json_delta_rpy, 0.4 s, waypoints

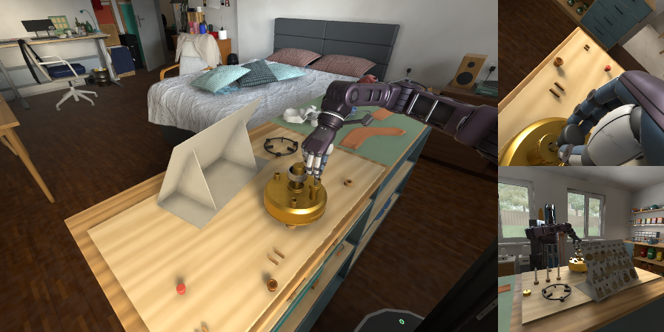R 376 -357 190, -2 2 -100, 86 50 -1, 17, tips 13 23 105, 19 53 106, 5 53 105, -9 36 47, -18 35 43. Base. Camera 692 93 573, -22 -79 -58, -96 28 -1

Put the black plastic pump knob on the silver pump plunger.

{"arm": {"position": {"x": -0.2, "y": 0.9, "z": -7.2}, "rotation": {"roll": 0.1, "pitch": 0.1, "yaw": 0.1}, "grip": 0.04, "thumb": {"thumb_x": 2.1, "thumb_y": 11.1, "thumb_z": -2.6}, "index": {"index_x": -1.3, "index_y": -9.2, "index_z": -2.8}, "middle": {"middle_x": 0.0, "middle_y": -2.1, "middle_z": -0.7}, "ring": {"ring_x": 0.7, "ring_y": -1.5, "ring_z": 0.5}, "little": {"little_x": 0.3, "little_y": 0.0, "little_z": 0.0}}, "base": {"forward": -0.3, "left": -0.2, "turn_left": 0.0}}
